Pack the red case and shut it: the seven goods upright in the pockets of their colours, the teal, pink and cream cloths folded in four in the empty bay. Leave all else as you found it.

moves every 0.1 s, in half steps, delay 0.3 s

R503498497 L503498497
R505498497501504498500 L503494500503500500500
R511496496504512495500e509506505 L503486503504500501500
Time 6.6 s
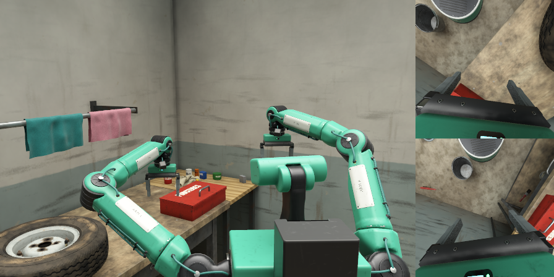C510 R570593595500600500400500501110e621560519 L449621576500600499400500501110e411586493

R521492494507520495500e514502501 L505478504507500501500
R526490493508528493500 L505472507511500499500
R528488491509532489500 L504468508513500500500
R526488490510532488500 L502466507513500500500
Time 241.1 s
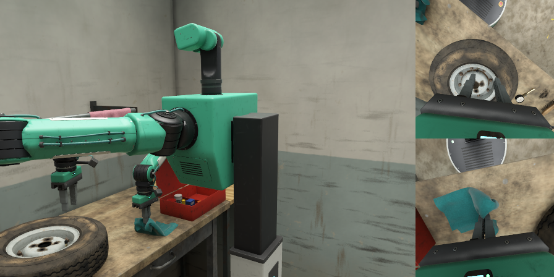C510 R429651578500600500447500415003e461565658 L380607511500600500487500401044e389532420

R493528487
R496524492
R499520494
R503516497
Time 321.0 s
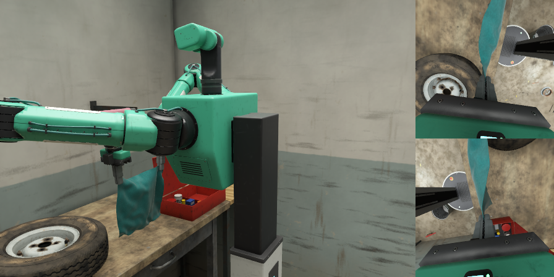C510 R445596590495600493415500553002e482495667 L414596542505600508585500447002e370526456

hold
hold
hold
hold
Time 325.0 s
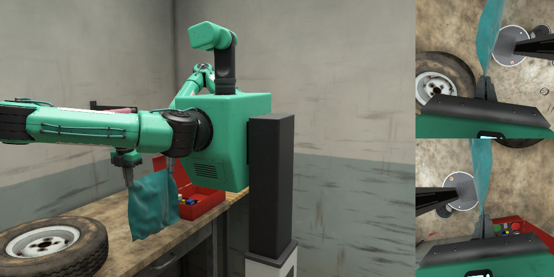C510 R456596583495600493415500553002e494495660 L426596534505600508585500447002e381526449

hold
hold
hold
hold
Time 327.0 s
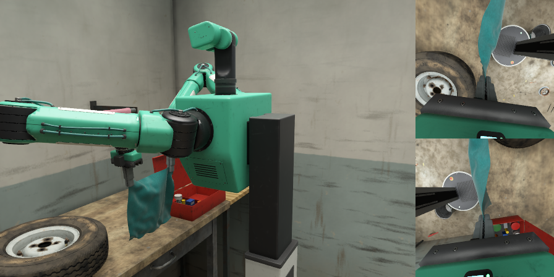C510 R456596583495600493415500553002e494495660 L426596534505600508585500447002e382526449

hold
hold
hold
hold
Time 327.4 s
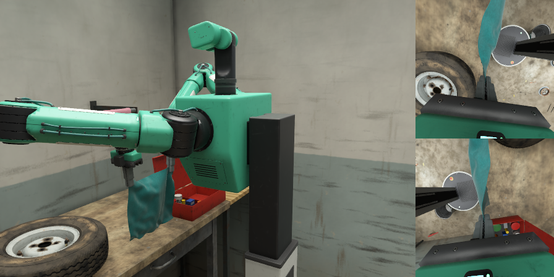C510 R456596583495600493415500553002e494495660 L426596534505600508585500447002e382526449

hold
hold
hold
hold
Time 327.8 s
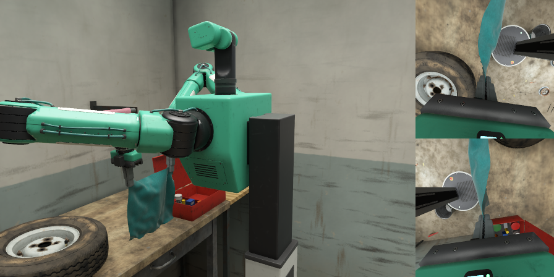C510 R456596583495600493415500553002e494495660 L426596534505600508585500447002e382526449

hold
hold
hold
hold
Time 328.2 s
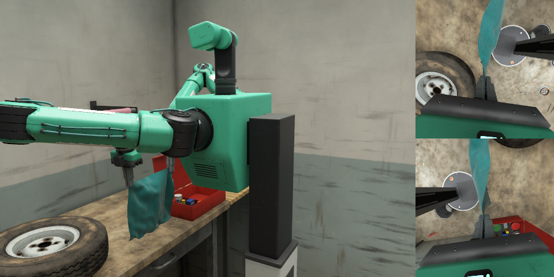C510 R456596583495600493415500553002e494495660 L426596534505600508585500447002e382526449

hold
hold
hold
hold
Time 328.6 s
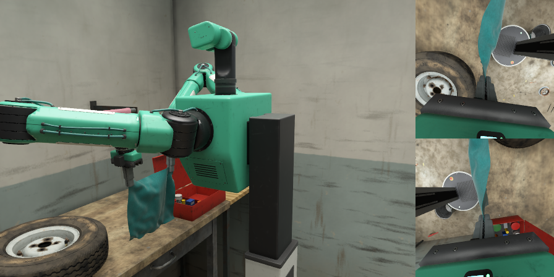C510 R456596583495600493415500553002e494495660 L426596534505600508585500447002e382526449

hold
hold
hold
R514508498497500495500 L513508497497500495500
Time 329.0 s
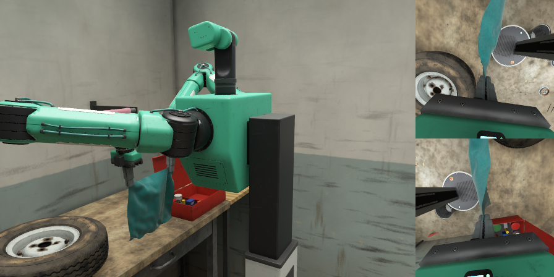C510 R456596583495600493415500553002e494495660 L426596534505600508585500447002e382526449

R528518497490500487500 L525518494493500487500
R541528497485502480500 L538528492488500480500
R548536498483502476500 L543536491484500475500
R549542496482502475500 L544542490484500472500
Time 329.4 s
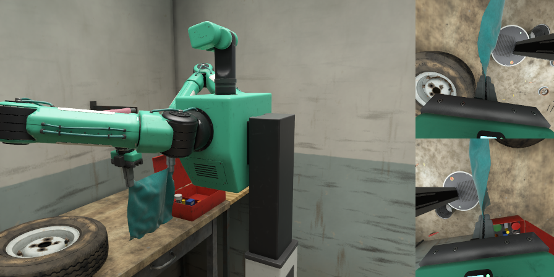C510 R457597583497600492415502553002e494496660 L427597534506600507585498447002e381526449

R542544495484500479500 L539544490486500476500
R531550494488500483500e492550514 L529550490491500482500
R518554494492500488500 L516554493493500489500e494532513
R500554500495500493500 L498554499495500493500e495526516
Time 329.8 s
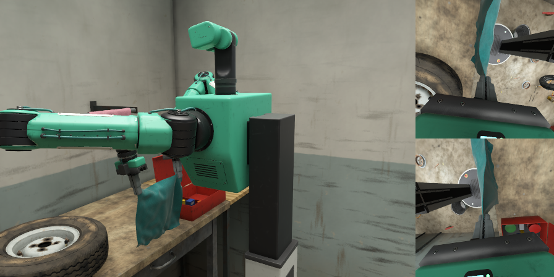C510 R466605582513597480418522552002e495507666 L435605532524597497582478448002e379532453

R487552510498500496500 L484552510498500496500
R474546520 L472546519
R464536525 L466536524
R461530525502500501500 L461528525
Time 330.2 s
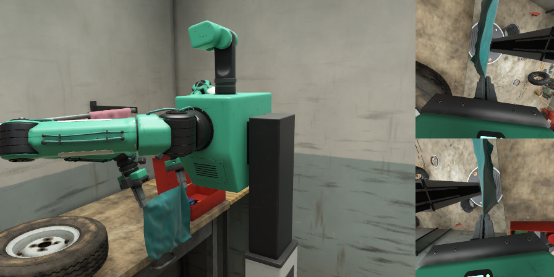C510 R470615581522594473420533550002e493517668 L438615531533594491580467449002e378539457

R461524525 L460524527500500503500
R459522529502500504500 L459522529
R459520529 L457520527502498504500
R459520529502500504500 L457518527e498504519
